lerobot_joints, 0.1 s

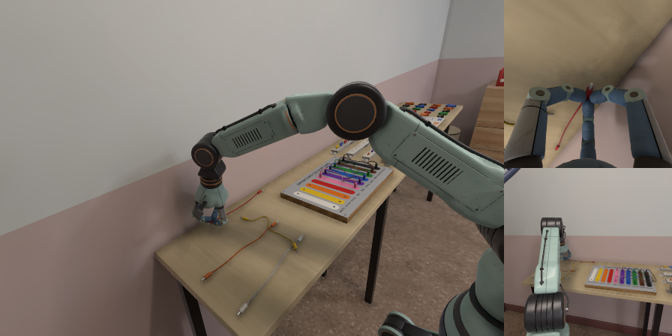R joints -24 36 65 -12 57 30, 615 238 27, 21 -1 -98, 98 -3 21, 4, tips 0 -12 132, 8 7 132, -7 5 130. Torso joints 87. Base. Camera 53 584 495, 66 -62 -42, -72 -69 -9
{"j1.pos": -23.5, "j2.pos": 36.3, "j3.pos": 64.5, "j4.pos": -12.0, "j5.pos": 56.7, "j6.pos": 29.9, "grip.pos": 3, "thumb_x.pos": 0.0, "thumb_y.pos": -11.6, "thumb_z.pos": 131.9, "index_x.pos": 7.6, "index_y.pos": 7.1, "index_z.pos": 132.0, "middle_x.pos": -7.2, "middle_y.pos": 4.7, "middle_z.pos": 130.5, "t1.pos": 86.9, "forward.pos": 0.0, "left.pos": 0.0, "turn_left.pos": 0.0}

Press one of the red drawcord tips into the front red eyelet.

{"j1.pos": -25.9, "j2.pos": 35.4, "j3.pos": 68.6, "j4.pos": -14.1, "j5.pos": 54.6, "j6.pos": 36.6, "grip.pos": 0, "thumb_x.pos": 0.0, "thumb_y.pos": -7.2, "thumb_z.pos": 129.1, "index_x.pos": 3.8, "index_y.pos": 2.2, "index_z.pos": 128.6, "middle_x.pos": -4.2, "middle_y.pos": 2.8, "middle_z.pos": 128.3, "t1.pos": 86.9, "forward.pos": -0.1, "left.pos": 0.1, "turn_left.pos": 0.0}
